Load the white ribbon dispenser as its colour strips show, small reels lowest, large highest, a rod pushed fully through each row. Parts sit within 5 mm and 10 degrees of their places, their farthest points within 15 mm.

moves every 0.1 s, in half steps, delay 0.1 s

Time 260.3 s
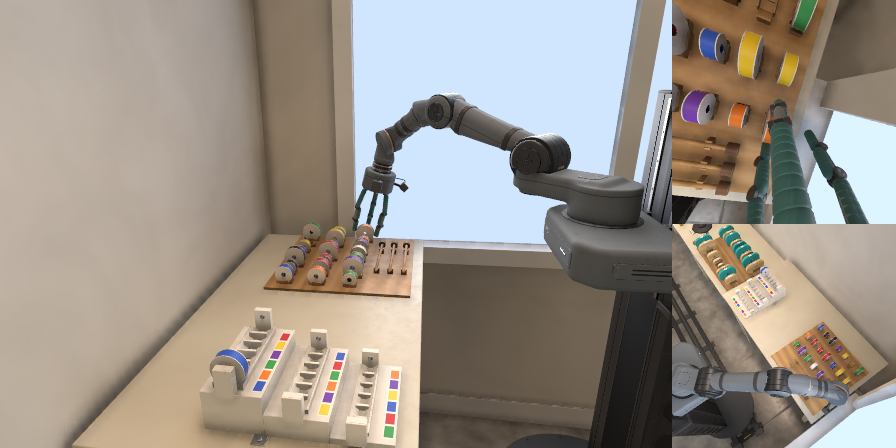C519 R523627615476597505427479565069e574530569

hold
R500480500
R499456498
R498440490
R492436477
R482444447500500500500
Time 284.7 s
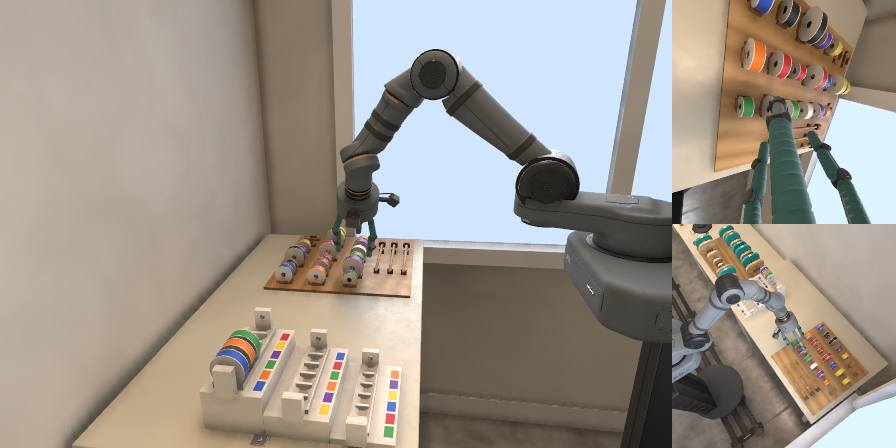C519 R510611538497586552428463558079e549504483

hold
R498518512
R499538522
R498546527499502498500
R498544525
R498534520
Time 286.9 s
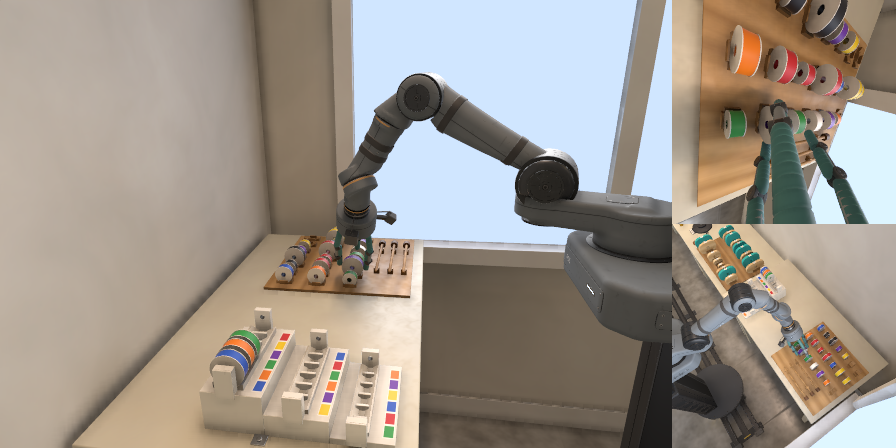C519 R510624546498586552428463559069e544515491

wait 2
R499478498
R499456498
R498442490
R493436479
R477442451500500500500
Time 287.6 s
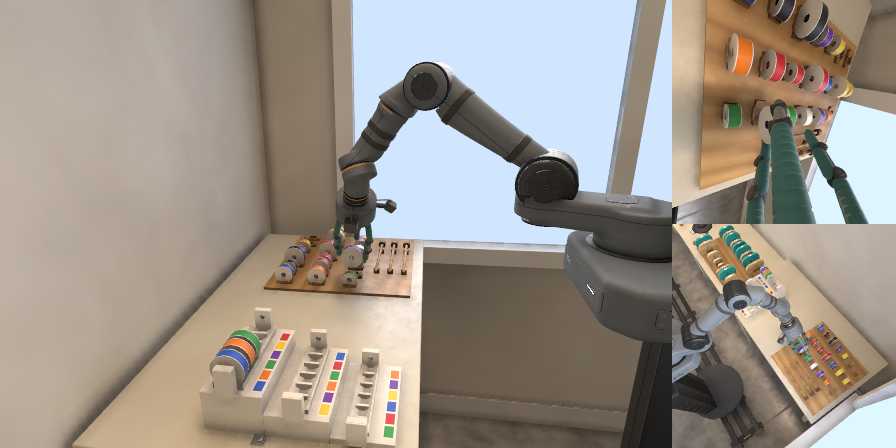C519 R509613544497586552428463559069e548508487

R465454424501500502500
R458468407502500504500
R457478401502500504500
R457484401502500504500
R457484401500500504500
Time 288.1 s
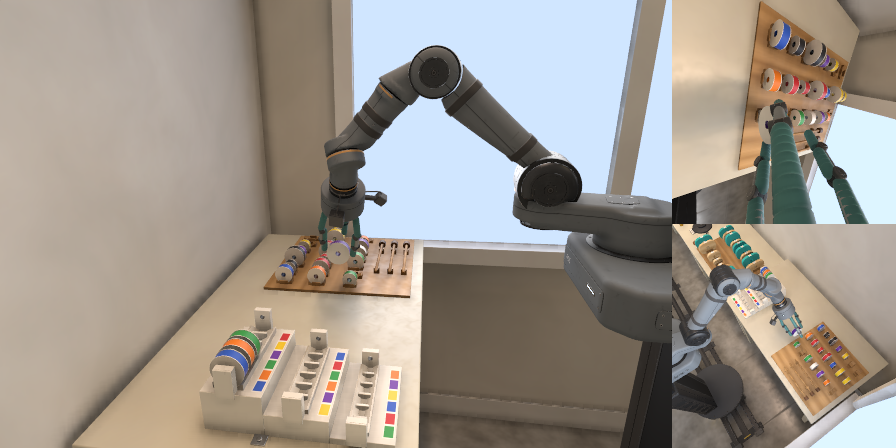C519 R498604520495585552429460558069e545503470

R457486399501500506500
R457486399501500506500
R457486399501500506500
R456486402501500506500
R456486402502498506500
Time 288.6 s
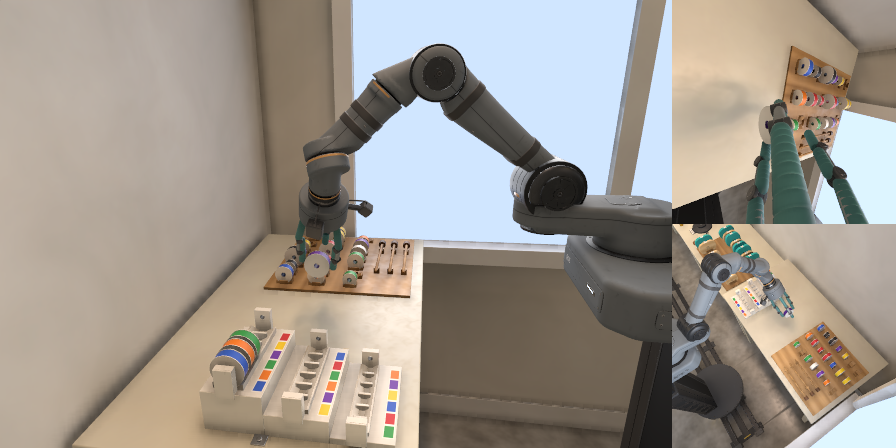C519 R486600492490584553432456558069e541504452

R457486401502498506500
R457486399501500506500
R457484399501500506500
R457486401501500506500
R456486402501498506500
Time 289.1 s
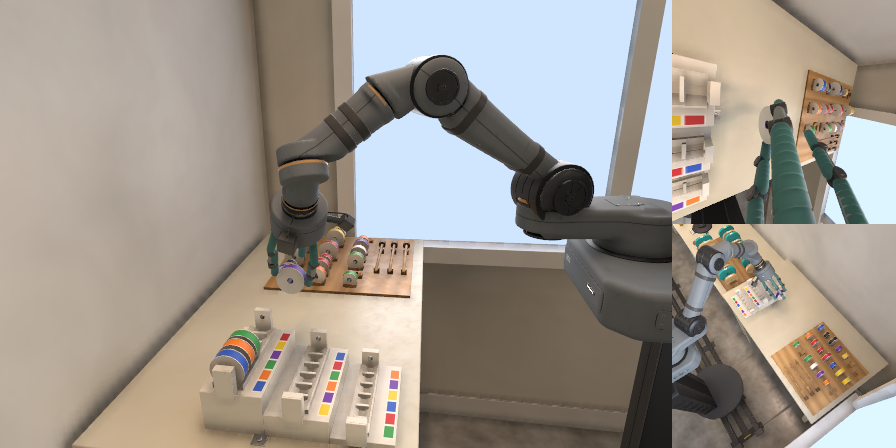C519 R474596465486583554434451557069e536509434

R456486402501498506500
R456488402502500506500
R458496407
R461508414502498504500
R471524436
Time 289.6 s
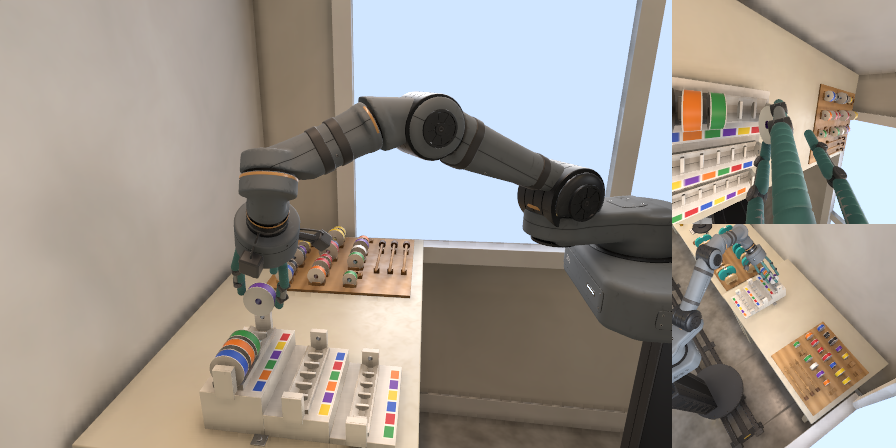C519 R462595439483582555435449557069e530524416

R481534460
R488532483
R494524496
R497512499
R500504500
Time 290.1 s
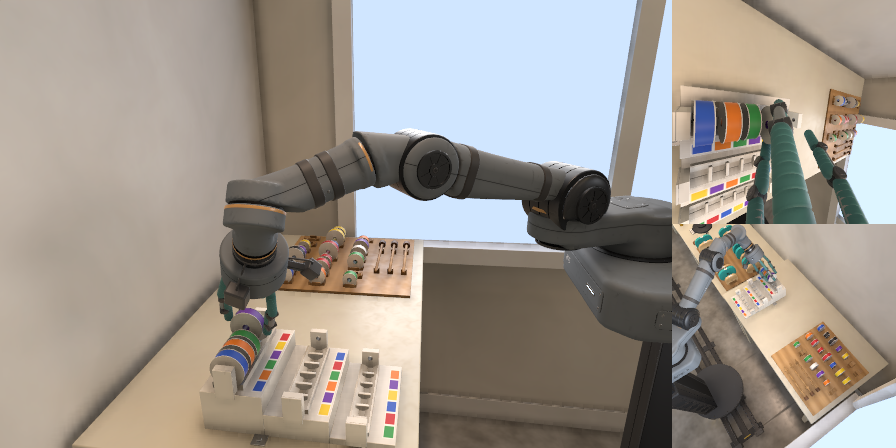C519 R460602434482582555436448556069e528533412

hold
R500500500
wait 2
R500504500
R500508500498502501500
R500510500
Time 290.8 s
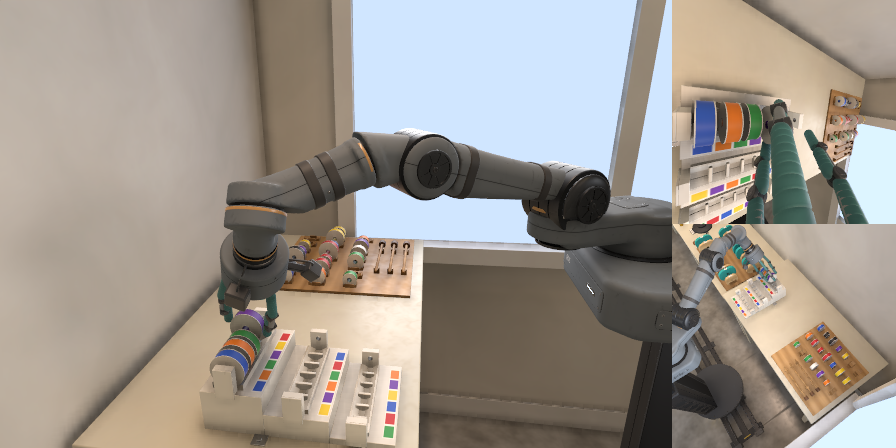C519 R459602434482582555436448556069e528533412

R500510500
R500512500
R500514500
R500518500
R500518500
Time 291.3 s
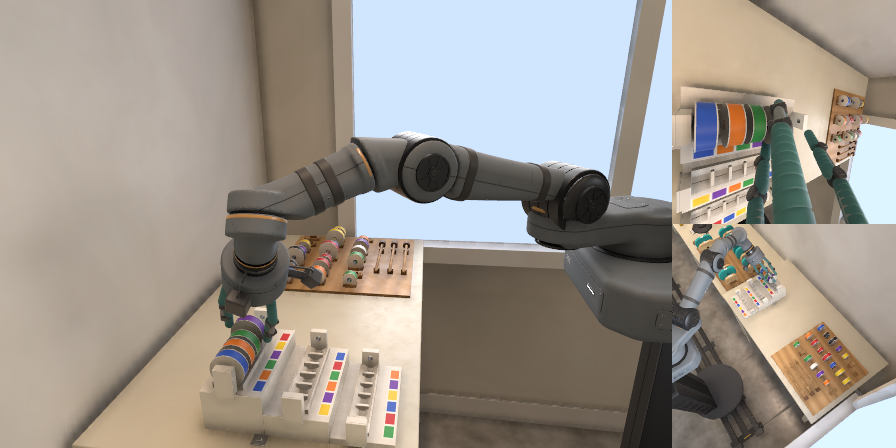C519 R459606434482582554436448557069e528535412

R500510500
hold
R500500500
hold
R500500500500500500510
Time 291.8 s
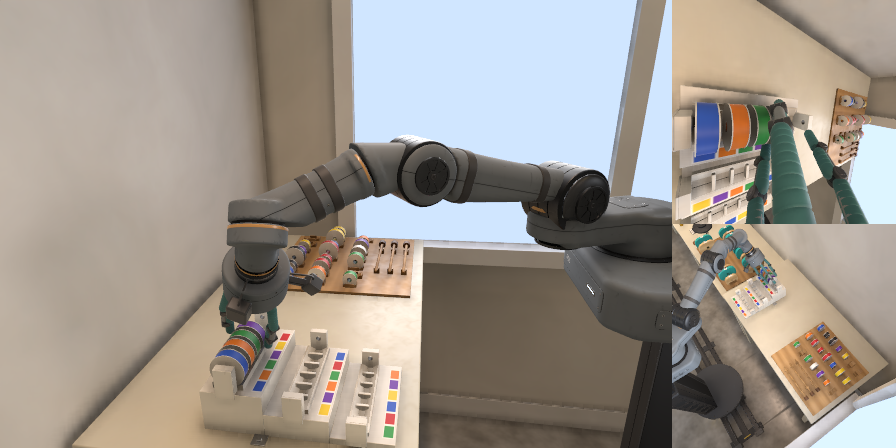C519 R459608434482582554436448557069e527535412

hold
hold
hold
R499496498
R504480489
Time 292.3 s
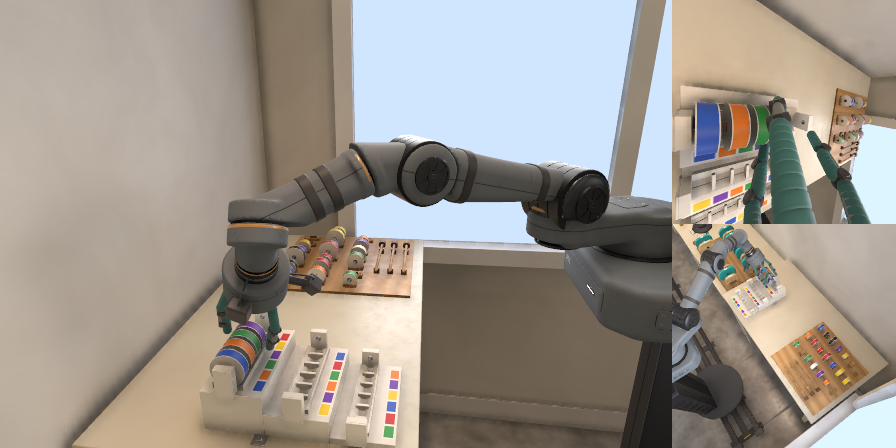C519 R459608434482582554436448557079e528535412

R508464483
R512462502
R514470533
R518486573
R523498599500500500500
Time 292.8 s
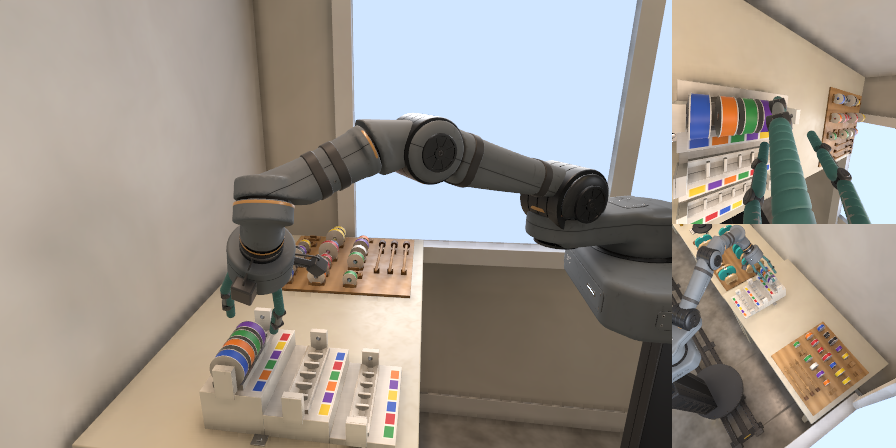C519 R463600439482582554436448557079e531524416

R527504608
R528506606500500500500
R528508606
R527508608500502500500
R527508608
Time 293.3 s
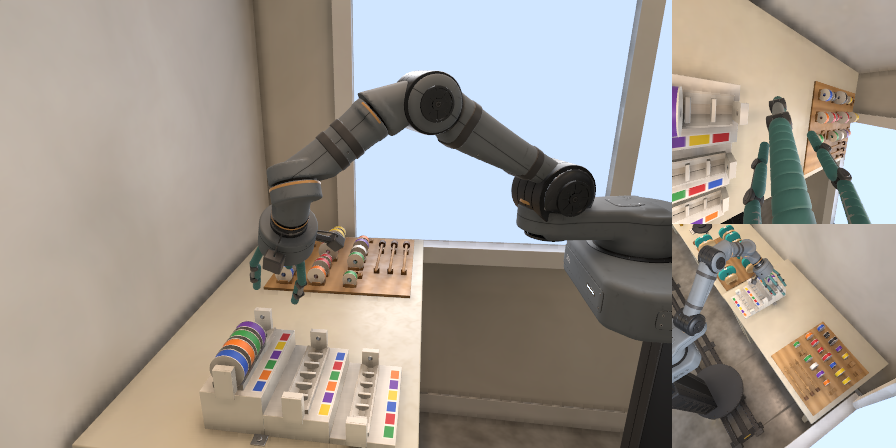C519 R470601466481582555437447557079e534513432

R527506608501500502500
R527506608
R526508606501500502503
R526508606
R526508606
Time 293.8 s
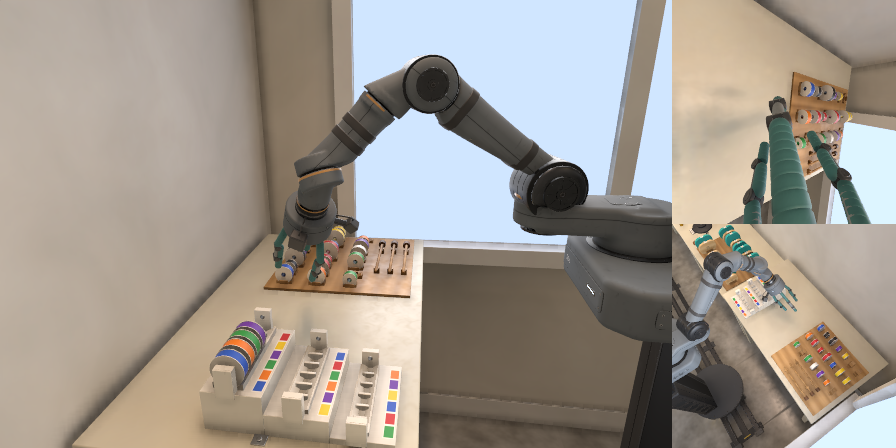C519 R478604498480581555438446556082e539507455

R526508606
R527508608499500503500
R527506608
R526506606501500502500
R526508606
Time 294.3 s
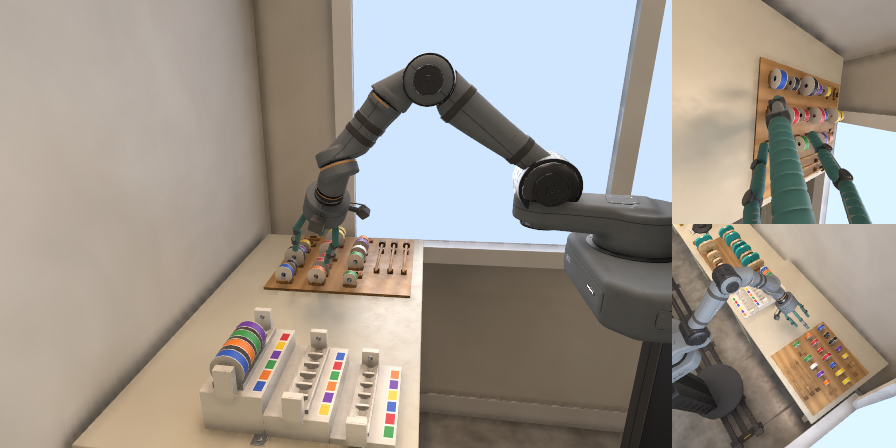C519 R486606527479581555438445556082e543507474

R526508606501500502500
R527506608
R526506606501500502500
R524508607
R524508607501500502500
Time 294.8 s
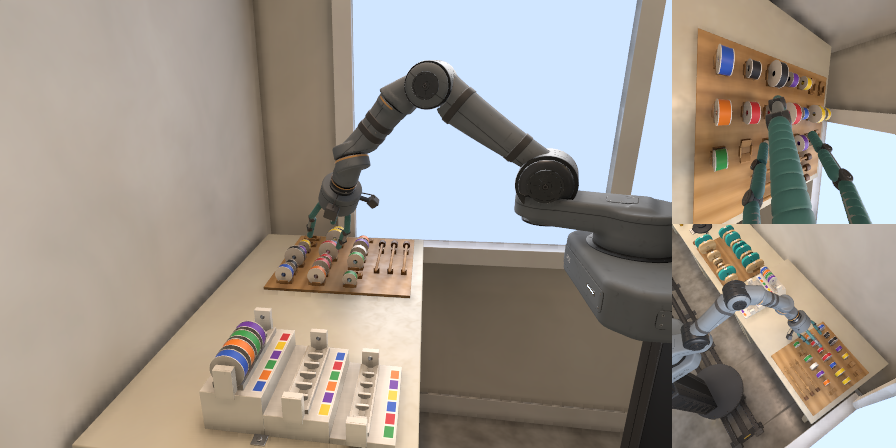C519 R492608554478580555439445556082e547509489

R526508606
R525508605499500503500
R524510601
R521510593502500504500
R516512578
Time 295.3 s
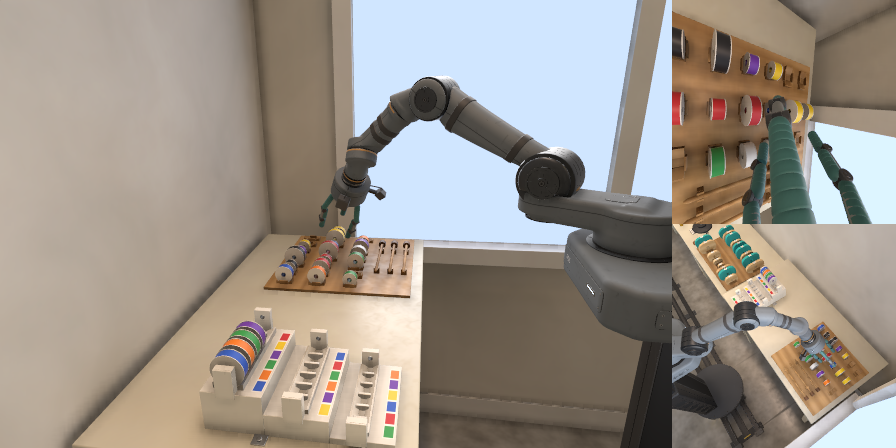C519 R500611584477580555440444557082e554519511

R513510560
R508508540
R504506524
R501502513
R500500504
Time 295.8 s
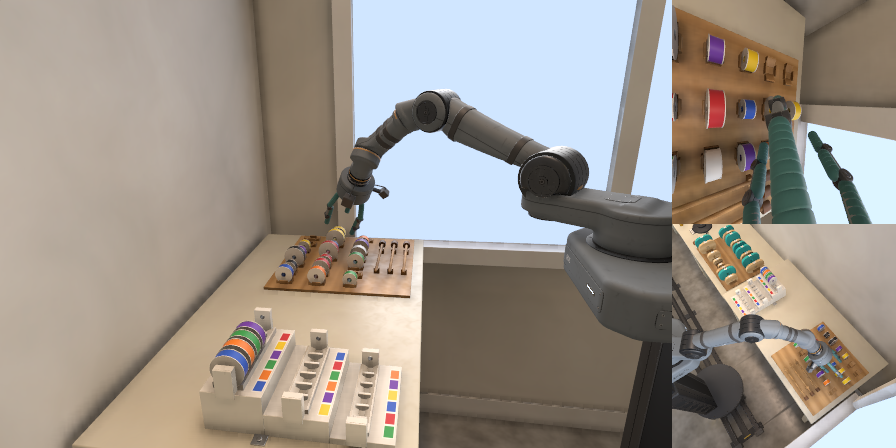C519 R503613595477580556440443556082e557525517

hold
hold
hold
R495516513
R491534524
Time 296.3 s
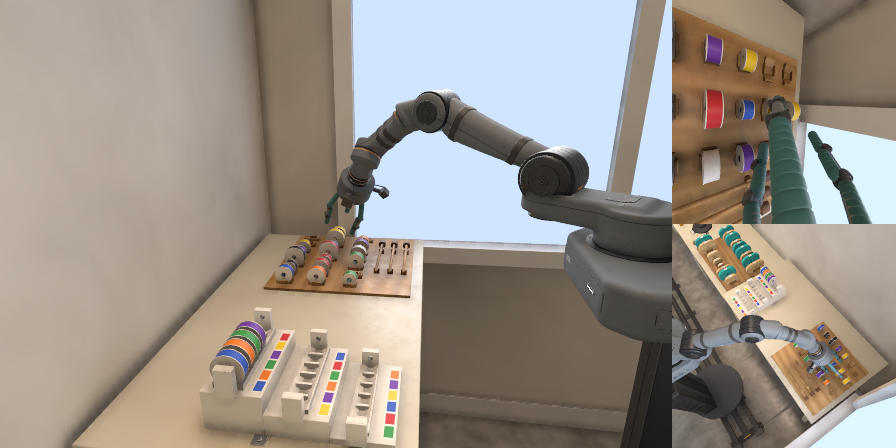C519 R503614596476580556440443556082e556527518

R488542529500498500500
R488536527
R492528523
R494522516
R494516511
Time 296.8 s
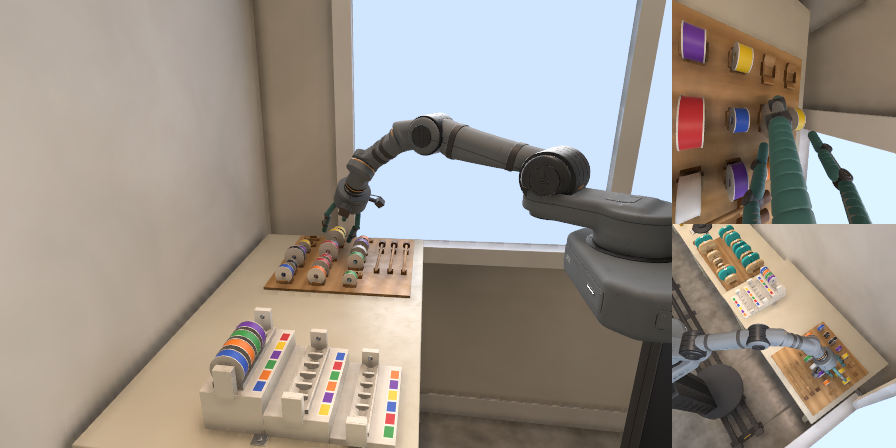C519 R500623602476580555439443556082e555538522

R495510509
R498506505
hold
hold
R500498500500500500483
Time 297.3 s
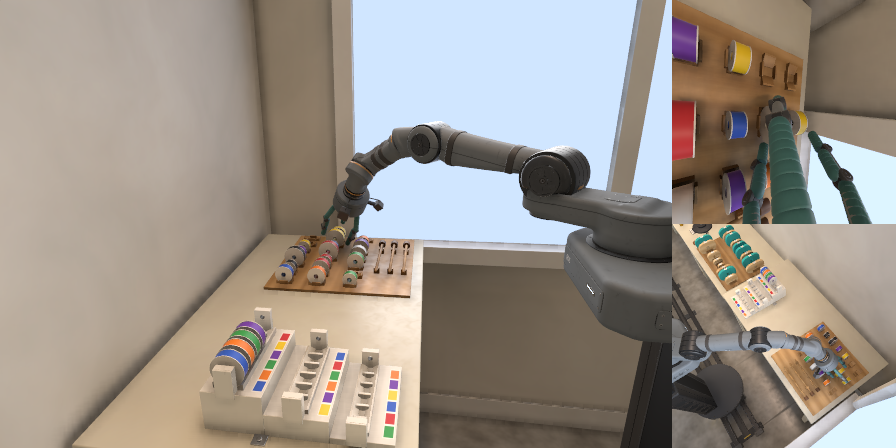C519 R500625603476580555440443556082e555543523

hold
R498500501
hold
hold
hold
R500502500500500500495
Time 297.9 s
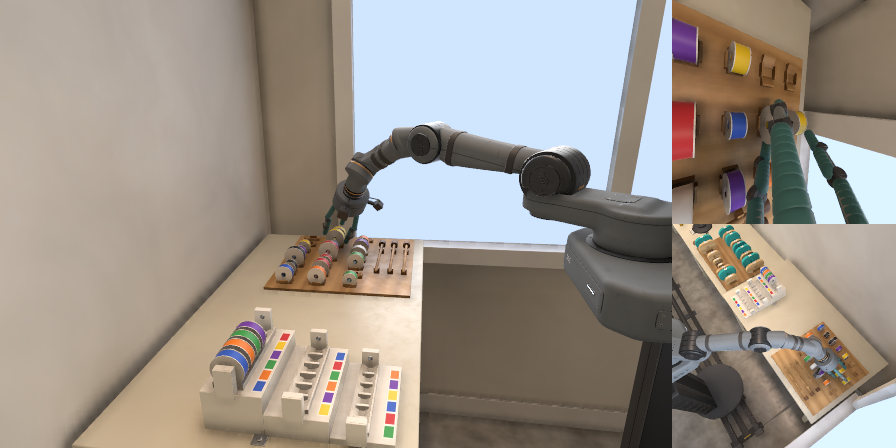C519 R499625603476580555440443556069e555544523

hold
hold
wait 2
R500480500
R500460500
R499442492
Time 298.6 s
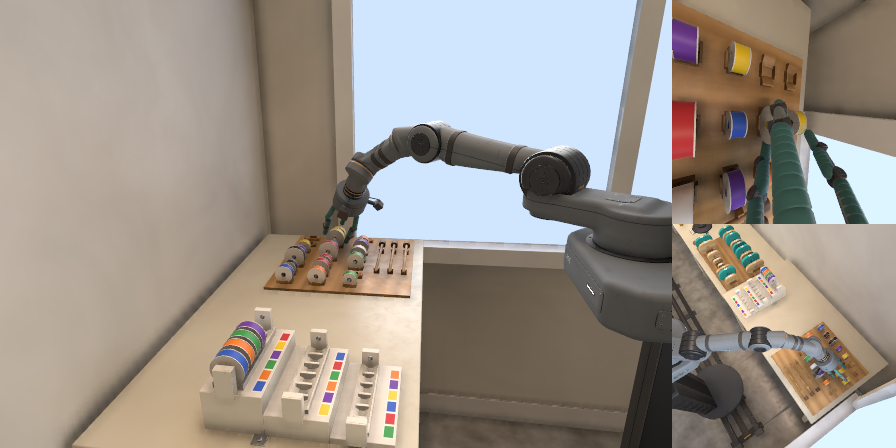C519 R499623603476580556440443556069e555542523

R498438479
R489442450
R481456421501500497500
R477468401
R477480395
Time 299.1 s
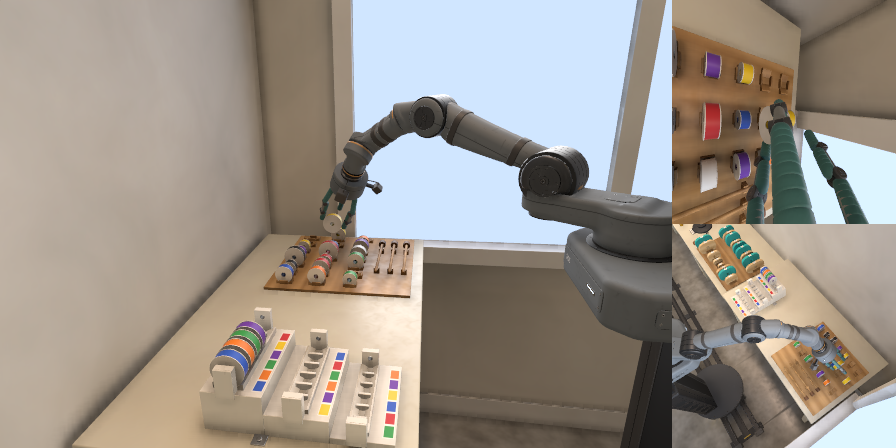C519 R496608591476579556439443555069e553522512

R477488395
R477490395498502496500
R478490392e485470439
R478490392e487474440
R480490398e484476437
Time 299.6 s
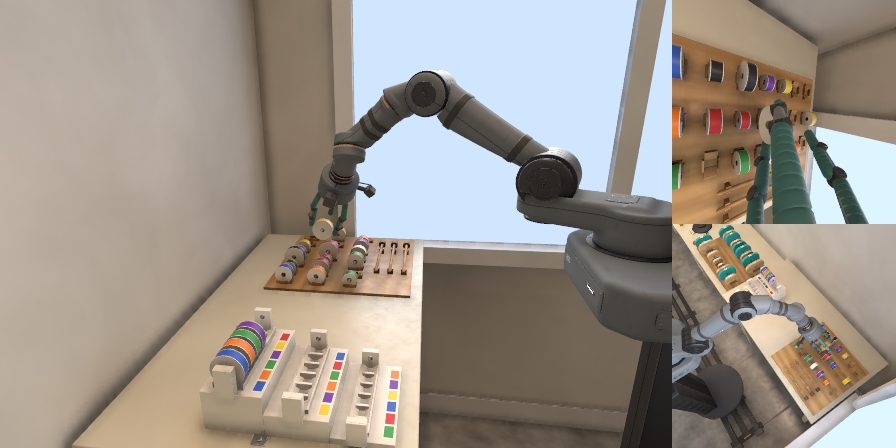C519 R489604562477580556439444555069e549512495

R477490395499500498500
R476490393498500496500
R477490395
R477490397499500498500
R477490397
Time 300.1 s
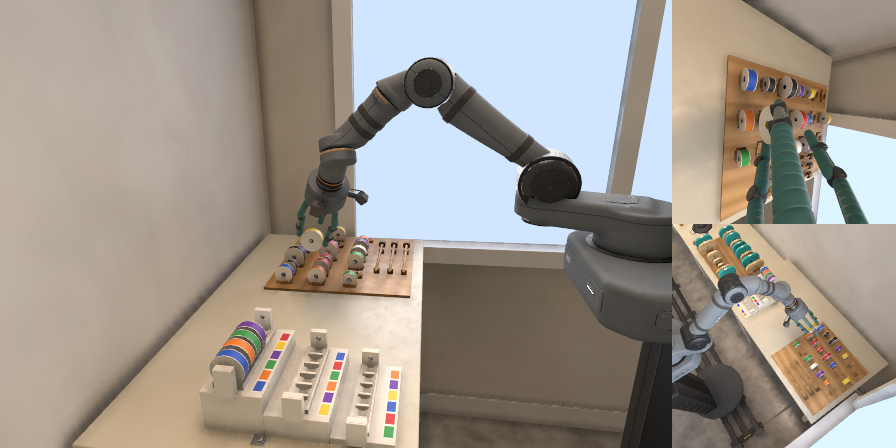C519 R483601533478581555438445556069e544507477

R475488395499500498500
R477488395
R477490395499500498500
R477490395501500497500
R477490397
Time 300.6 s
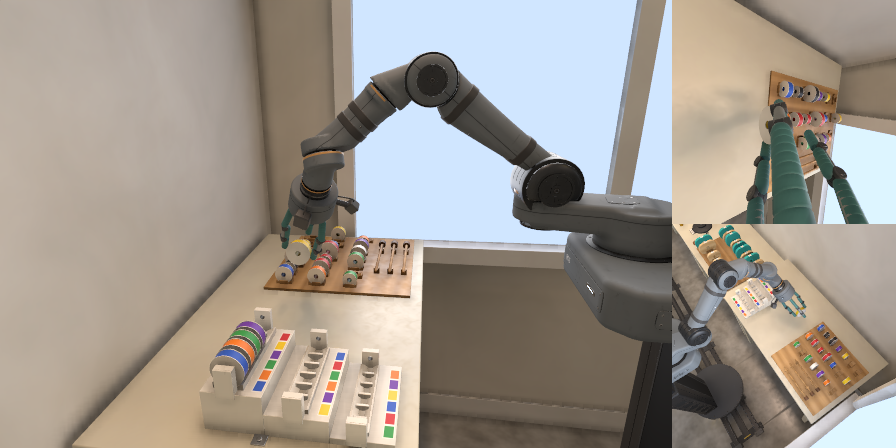C519 R476598504480581555437446556069e540507458

R476490397499500498500
R476488397
R477490397499500498500
R477490395
R475490395
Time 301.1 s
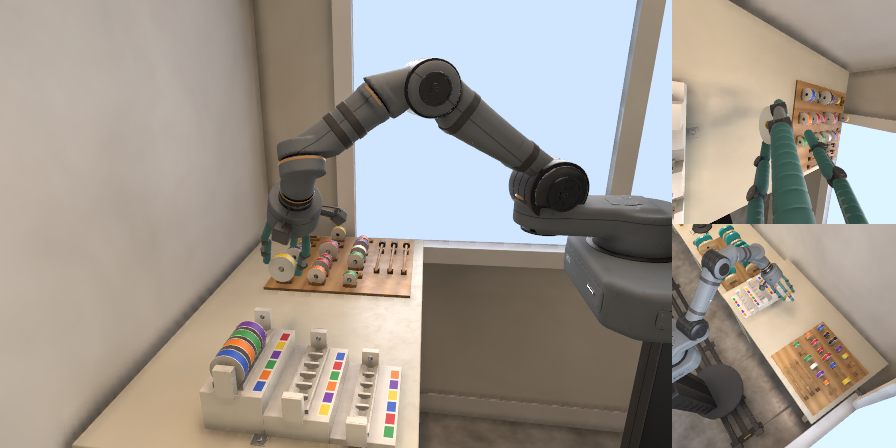C519 R469595476481582555436448557069e536511440

R475490395
R477492397500500500500
R478502403
R481512415
R485526439502500499500
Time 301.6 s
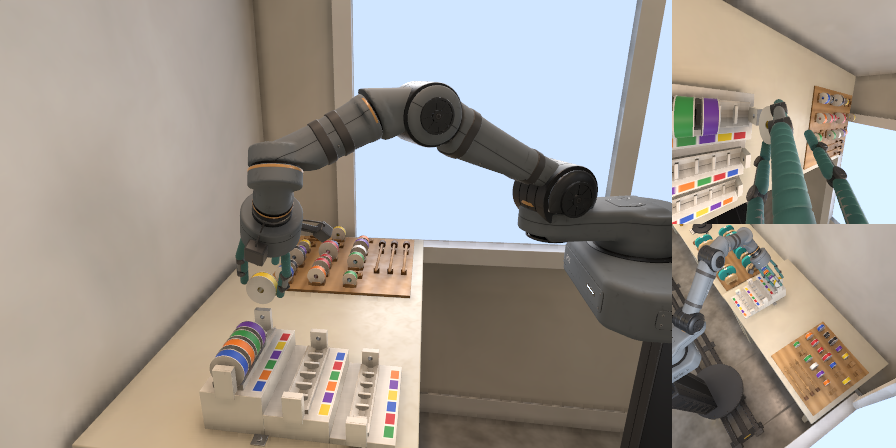C519 R463593451482582554436448557069e532518425

R490536461
R495536483
R498524494
R500512500
R500504500
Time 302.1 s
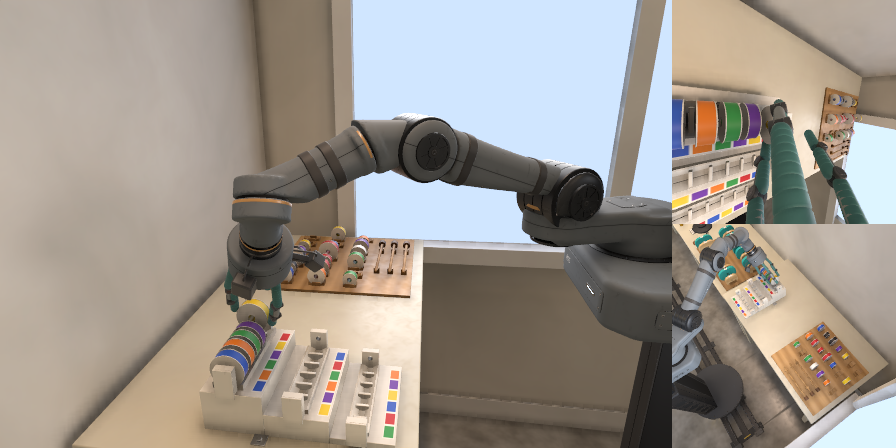C519 R461602441482581555436448557069e529528417

hold
hold
hold
hold
R498504501
R498508501498500501500
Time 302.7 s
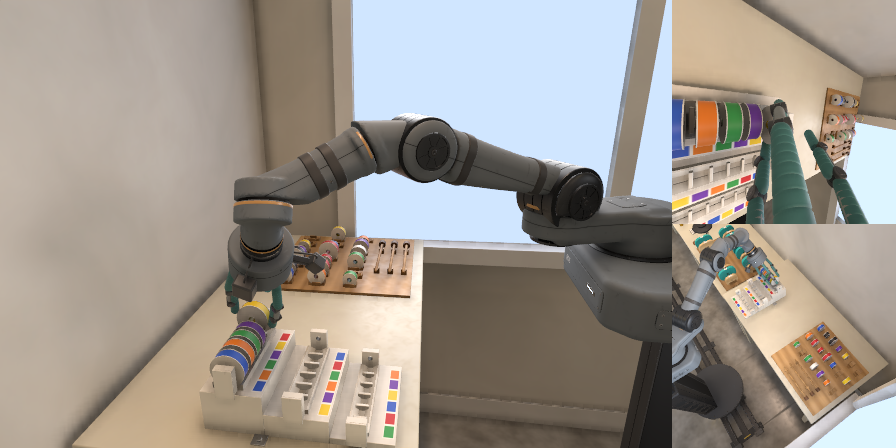C519 R461602441482582555436448557069e529528417

R500512500
R500510500
R500512500
R500514500
R500518500
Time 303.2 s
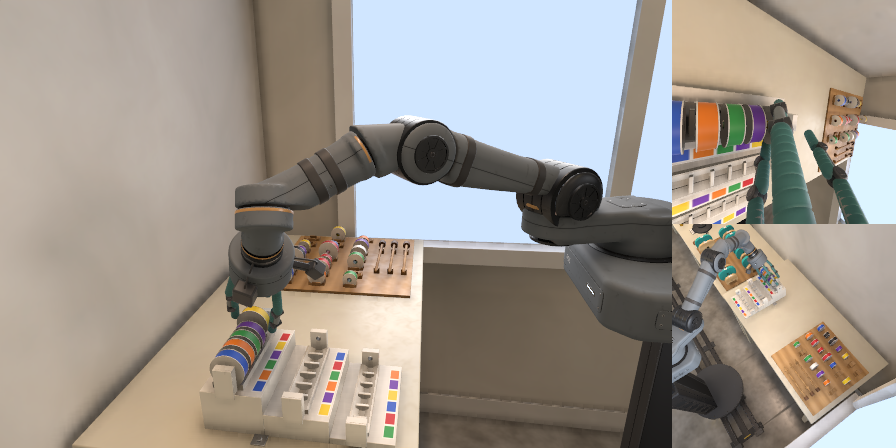C519 R461605441482582554436448557069e528529418

R500518500
R500512500
hold
hold
R500500500500500500510
hold
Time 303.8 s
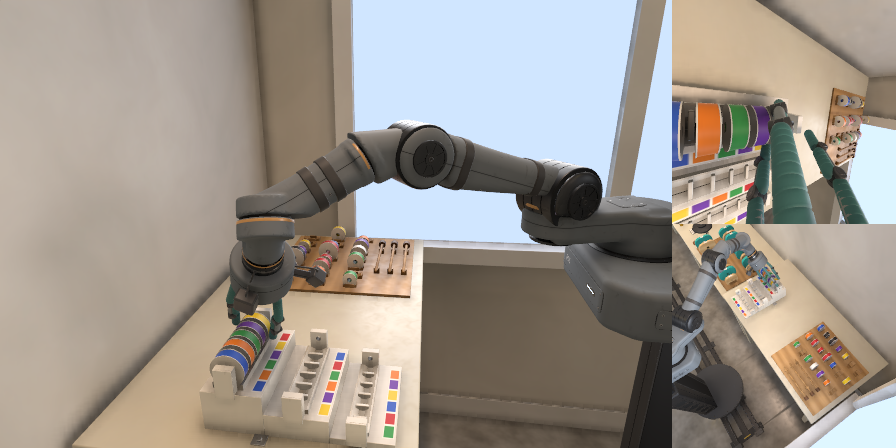C519 R461608441482582554436448557069e528530418

hold
hold
R501496497
R503480488
R507466482
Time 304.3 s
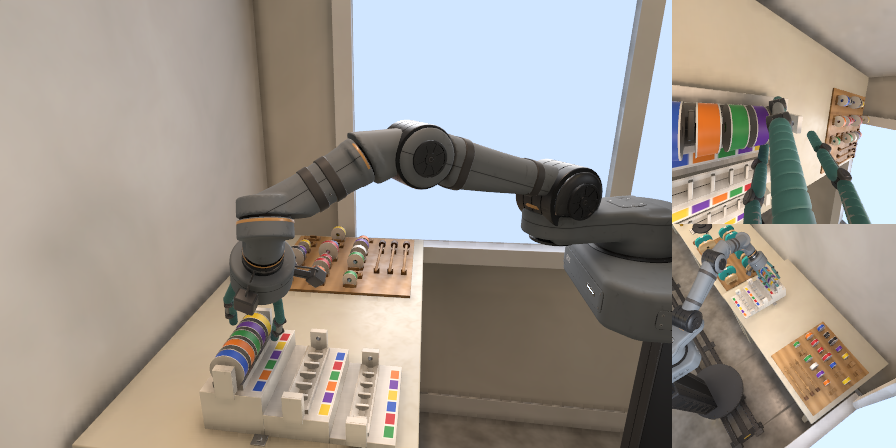C519 R461607441482582554436448557079e528529417

R511462500
R514470529
R518484568
R522498593497500499500
R525504605
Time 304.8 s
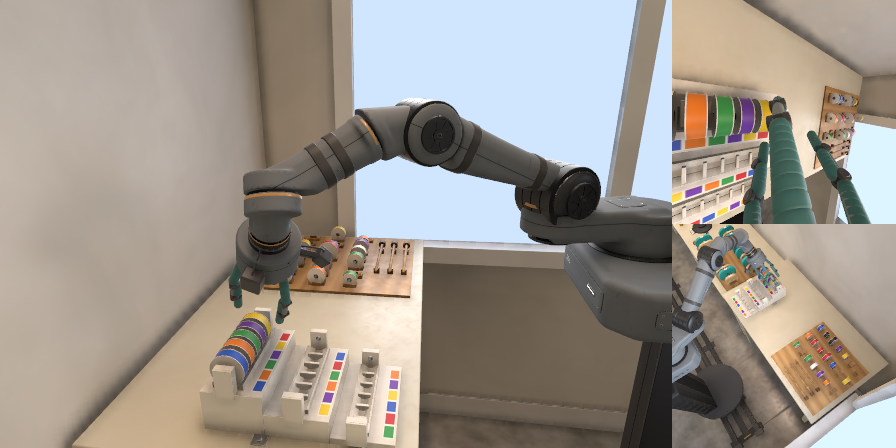C519 R465600448482582555436448557079e532518426

R527508604497498499500
R526508602496498500500
R526508602
R526508602496500500500e518480577
R526510602e519486579
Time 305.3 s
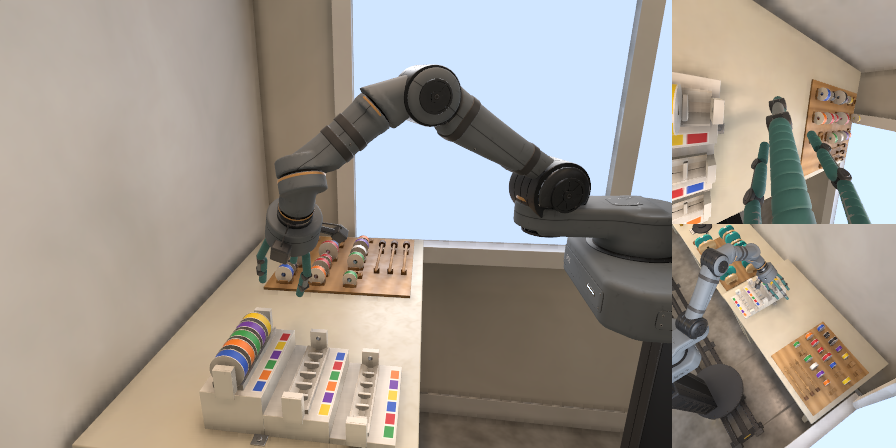C519 R472602476481583552436450558079e537510446

R525508605496500502500
R524508603496498502500
R526508602496498500500
R526510602
R524510603496500500500
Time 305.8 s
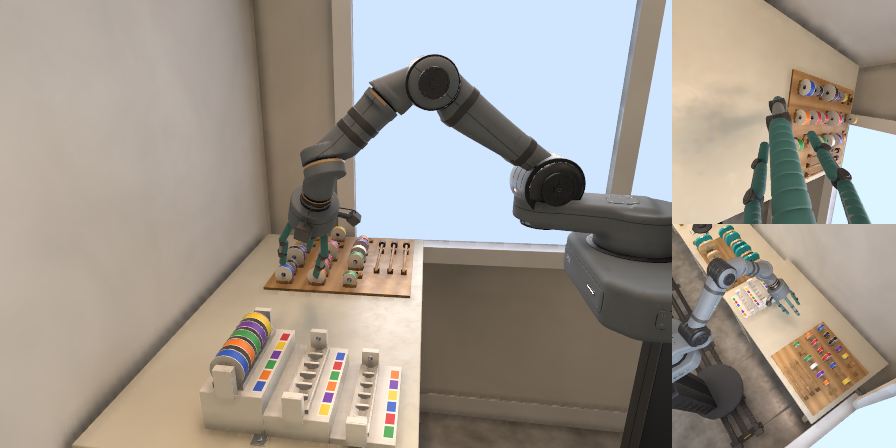C519 R480605505480585549435451558079e542507466

R524508603
R525508605496498502500
R526508600496498502500
R526508602496500502500
R524508603496500502500
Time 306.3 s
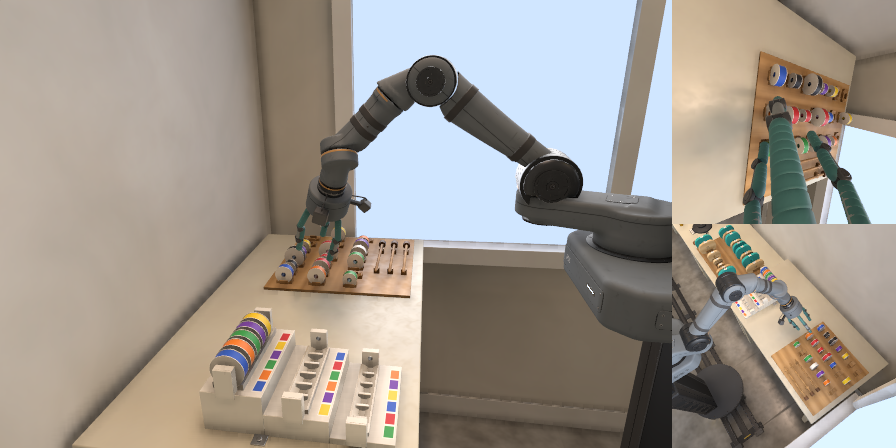C519 R487607532479587545435453559079e547508485

R524510603
R524510601498498501500
R523512595498498501500
R522512586
R517512571
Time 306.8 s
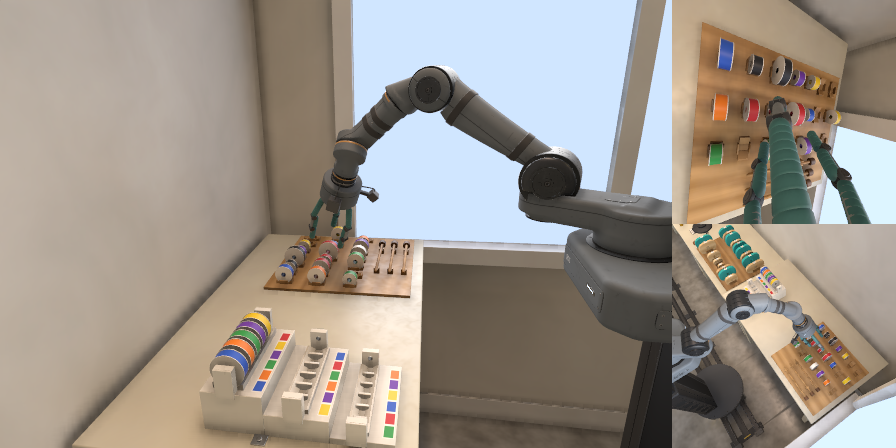C519 R494610560478588543435454560079e552514503

R512512554498500501500
R509510537
R506506524
R503502512
R500500504
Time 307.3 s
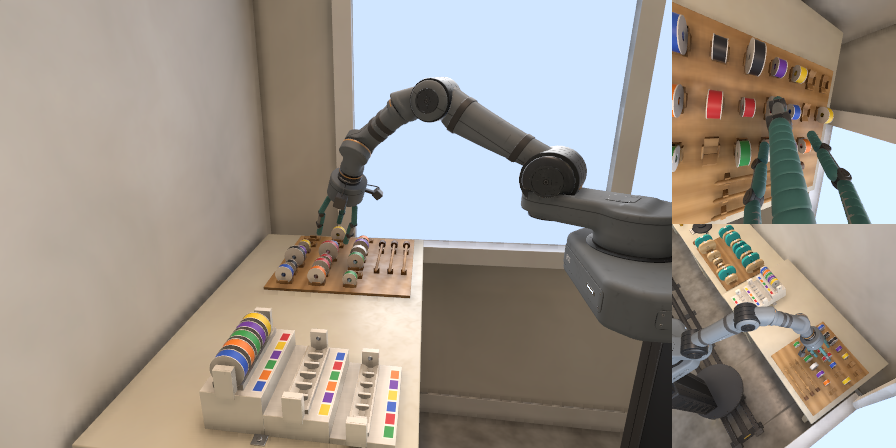C519 R497613571478588542435455561079e554518509

hold
hold
hold
R495518509
R490536517
R488544523
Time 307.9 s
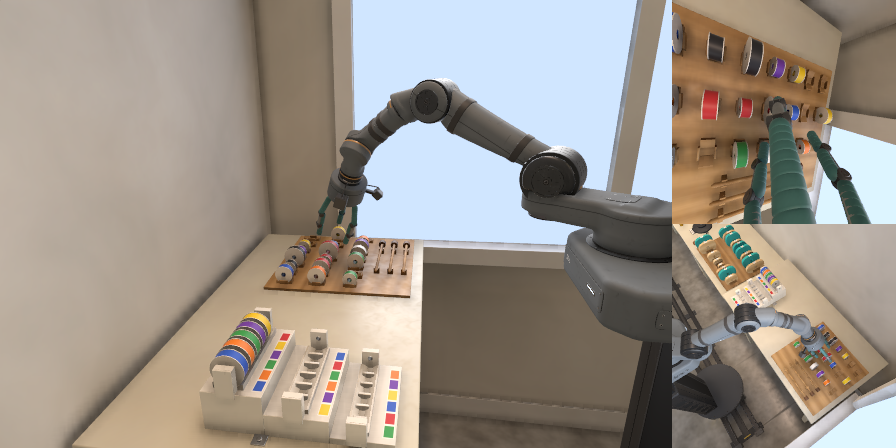C519 R497615573478588542435455560079e553522511

R487540521503498501500
R492532517
R494524511
R495516509
R496512506
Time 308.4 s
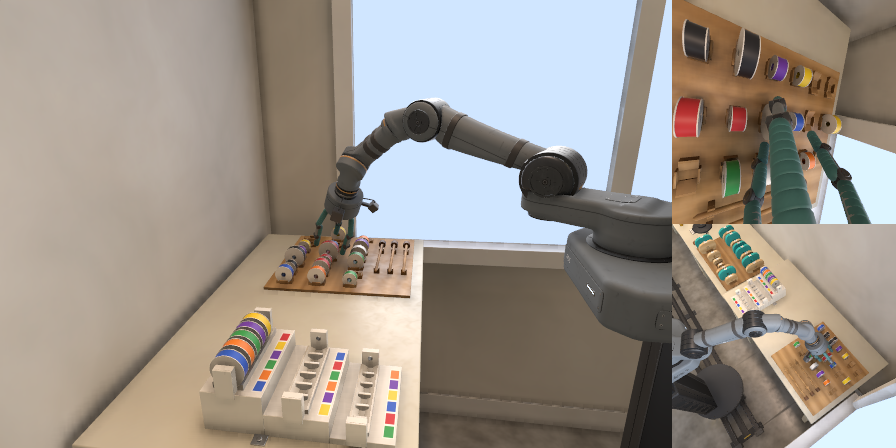C519 R494624577478587543434454559079e550531513

R497506503
R500502500500500500503
R500500500
R500500500500500500486
hold
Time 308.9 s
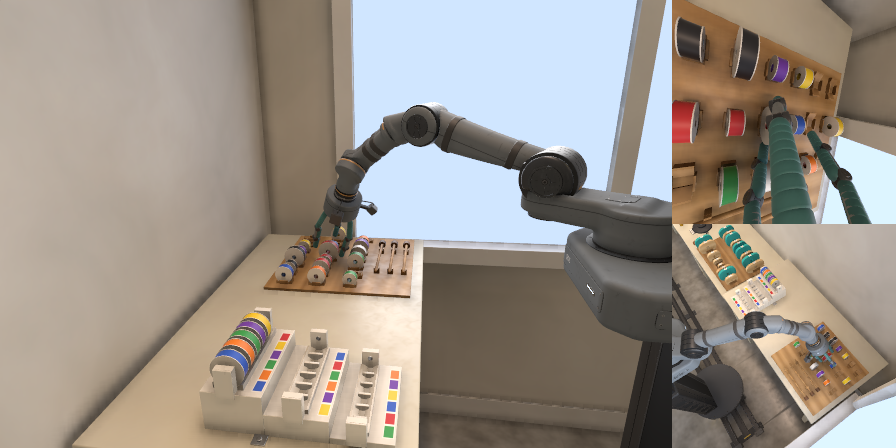C519 R494625578478587543434454559082e550532514

hold
hold
hold
hold
R501500502500500500495
hold
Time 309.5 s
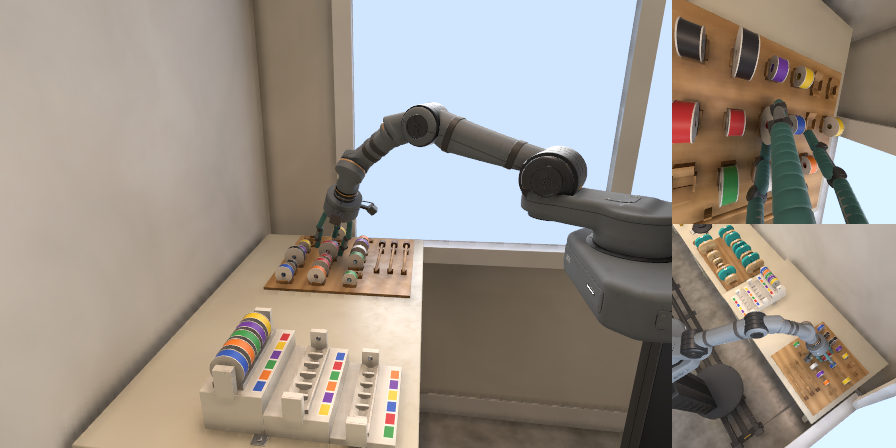C519 R494625578478587543434454559069e550532514

hold
R500500500
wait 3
R500480500
R499460498
R499444492
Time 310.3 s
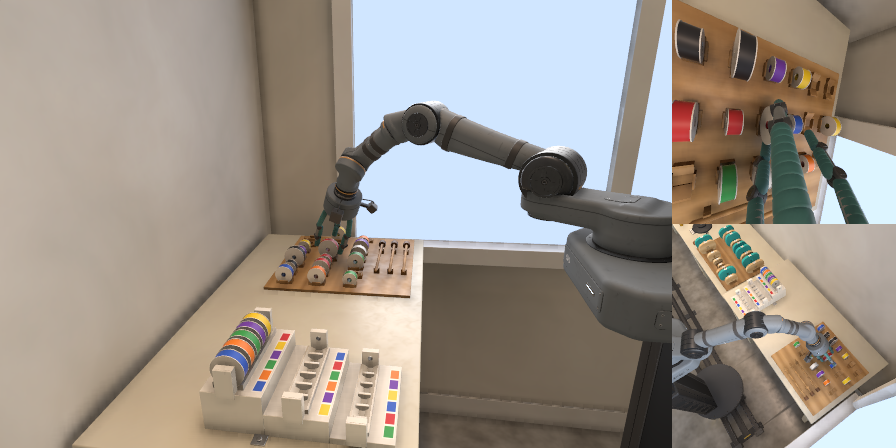C519 R494621578477587543434454559069e551529513

R496438480
R488440453
R483450425
R478462409
R477472401498500496500
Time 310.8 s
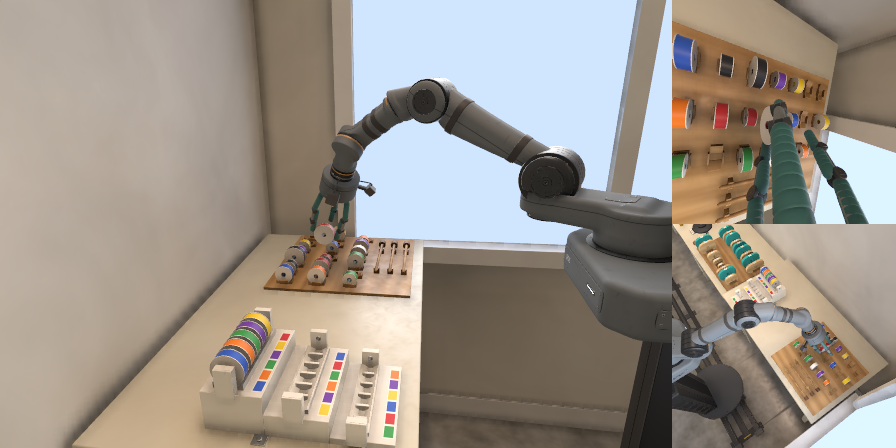C519 R490607563477587543434453559069e551516503

R476480399
R476482399498502496500
R476484399500502496500
R478484398
R476482399499500498500
